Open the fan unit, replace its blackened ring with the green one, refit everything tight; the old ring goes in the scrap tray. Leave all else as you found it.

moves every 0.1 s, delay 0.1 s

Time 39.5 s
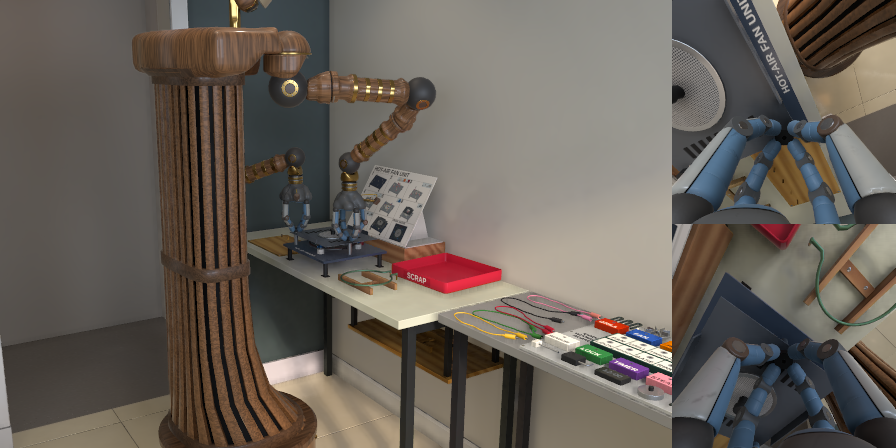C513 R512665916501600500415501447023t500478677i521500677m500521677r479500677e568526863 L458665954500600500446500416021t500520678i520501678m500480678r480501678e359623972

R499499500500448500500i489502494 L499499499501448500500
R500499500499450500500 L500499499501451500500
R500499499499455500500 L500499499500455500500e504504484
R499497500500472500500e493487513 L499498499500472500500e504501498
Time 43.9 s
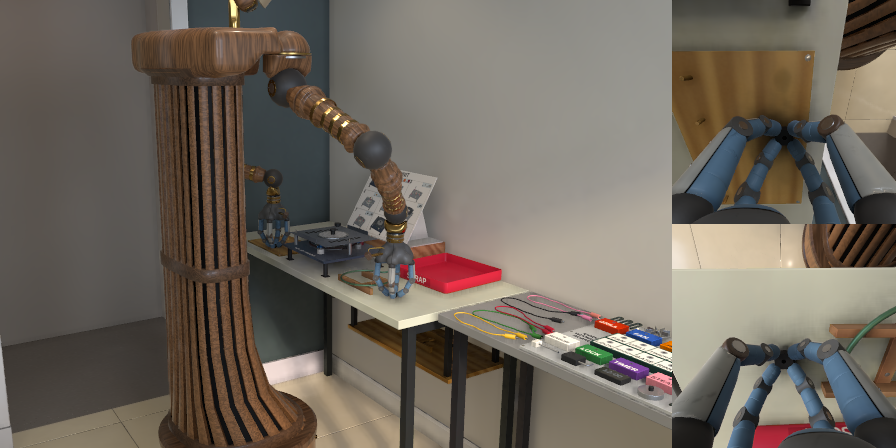C513 R549694834499600500522500597023t500478677i521500677m500521677r479500677e525562753 L432692995499600500478499402021t500520678i520501678m500480678r479500678e333591999

Ri493502497m499494497
Rm499494497
Rt500503499i495501498m499496498r505499498 Lt500494497i490499495m500510495r510499495
Rt500501499i498500499m500499499r502500499 Lt500498499i497500498m500503498r503500498
Rt500499500i501500500m500501500r499500500 Lt500501500i501500500m500499500r499500500
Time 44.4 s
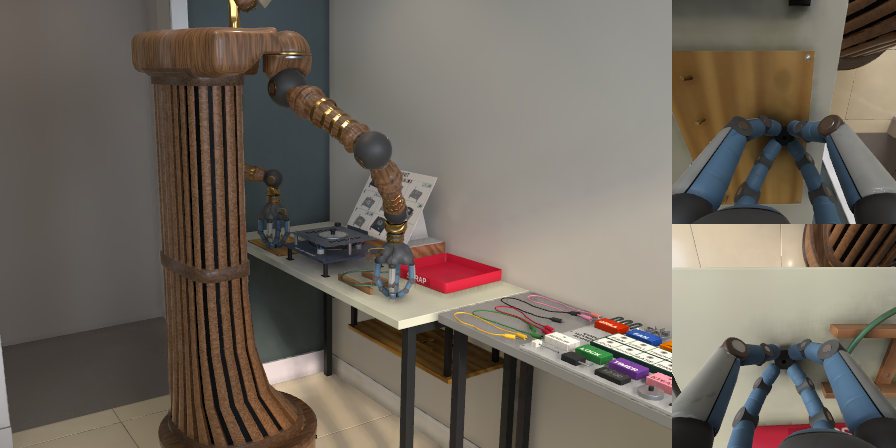C513 R549694834499600500522500598024t500478677i522501678m500521677r479499677e525563753 L432692995499600500478499402021t500520678i520501678m500480678r479500678e333591999

Rt500499500m500501500r499500500 Lt500501500i501500500m500499500r499500500
Rt500498500i502500500m500502500r498500500 Lt500502500i502500500m500498500r498500500
Rt500497500i503500500m500502500r498500500 Lt500502500i502500500m500498500r498500500
Rt500494500i507500500m500506500r494500500 Lt500506500i507500500m500493500r494500500
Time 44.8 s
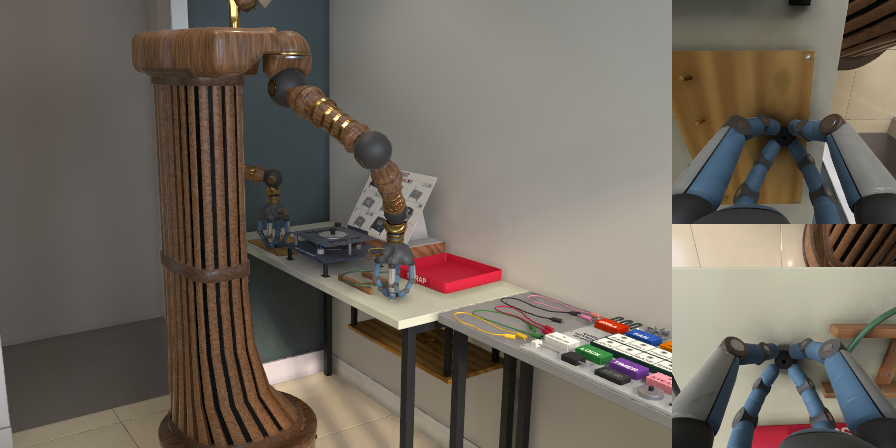C513 R549694834499600500522500598028t500476677i523501678m500523677r477500677e525563753 L432692995499600500478499402025t500523678i522501678m500478678r477500678e333591999

Rt500494501i507500501m500506501r494500501 Lt500508500i509500500m500491500r492500500
Rm500506501r494500501 Lt500507501m500492501r493500501
Rt500497501i503499501m500504501r496500501 Li505499501
Rm500503501
